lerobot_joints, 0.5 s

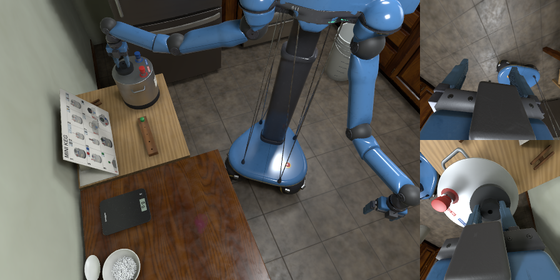R joints 84 62 46 0 -107 -102, 149 -864 260, 1 0 -100, 31 -95 0, 42. L joints 30 27 79 0 -106 -30, 526 472 85, 0 0 -100, 0 -100 0, 94. Torso joints 656. Base. Camera 1053 -87 1250, -50 -17 -85, -29 96 -3
{"right_j1.pos": 84.0, "right_j2.pos": 62.1, "right_j3.pos": 45.5, "right_j4.pos": 0.4, "right_j5.pos": -107.4, "right_j6.pos": -102.0, "right_grip.pos": 45, "left_j1.pos": 29.9, "left_j2.pos": 27.3, "left_j3.pos": 79.0, "left_j4.pos": 0.0, "left_j5.pos": -106.3, "left_j6.pos": -29.9, "left_grip.pos": 100, "t1.pos": 656.0, "forward.pos": 0.0, "left.pos": 0.0, "turn_left.pos": 0.0}

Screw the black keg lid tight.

{"right_j1.pos": 84.0, "right_j2.pos": 61.9, "right_j3.pos": 45.8, "right_j4.pos": 0.2, "right_j5.pos": -107.7, "right_j6.pos": -80.6, "right_grip.pos": 34, "left_j1.pos": 29.9, "left_j2.pos": 27.3, "left_j3.pos": 78.9, "left_j4.pos": 0.0, "left_j5.pos": -106.3, "left_j6.pos": -29.9, "left_grip.pos": 100, "t1.pos": 656.1, "forward.pos": 0.1, "left.pos": 0.1, "turn_left.pos": 0.0}
